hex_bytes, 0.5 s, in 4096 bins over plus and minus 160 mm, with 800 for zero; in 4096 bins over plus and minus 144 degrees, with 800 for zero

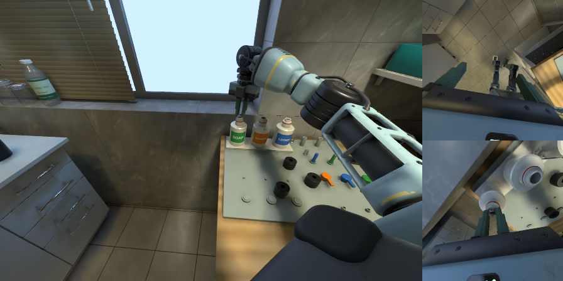R 123 281 573, -6 99 -9, 82 -1 -57, 15. L -321 105 -25, 0 100 0, 84 0 54, 110. Base. Head -33 36. Camera 456, 0 59 80, 100 0 0

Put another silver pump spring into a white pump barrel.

7F88087D180180080BC4D800800800800800800000800800800800800
